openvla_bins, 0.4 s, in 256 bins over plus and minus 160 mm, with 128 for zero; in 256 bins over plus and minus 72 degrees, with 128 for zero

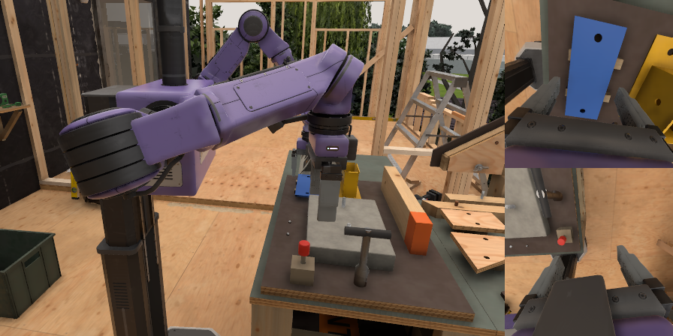R 121 56 590, -1 94 34, -4 34 -94, 94. L 199 19 1198, -1 94 33, 98 7 -16, 94. Base. Camera 504, 1 -94 -34

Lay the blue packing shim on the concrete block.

128 128 128 128 128 128 255 128 130 129 128 128 128 255 128 128 128
